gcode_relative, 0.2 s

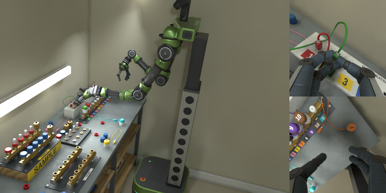R 502 -198 220, 0 0 -100, -64 -77 0, 49, tips 0 -34 145, 12 32 147, -12 33 147. L 772 177 101, 72 24 -65, 46 -87 19, 0, tips 0 5 142, 12 -15 148, -12 4 141. Base. Camera -162 2007 1119, 18 -89 -41, -96 -24 10

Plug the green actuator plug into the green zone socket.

T1 G91 G1 X0.0 Y0.0 Z0.0 A0.0 B0.0 C0.0 S49.5
T2 G91 G1 X0.4 Y0.4 Z-0.5 A0.0 B0.0 C0.0 S0.3
T2 M100 (thumb) 0.0 -1.9 -2.3
T2 M100 (index) 0.0 3.3 -2.9
T2 M100 (middle) 0.0 2.0 -1.7
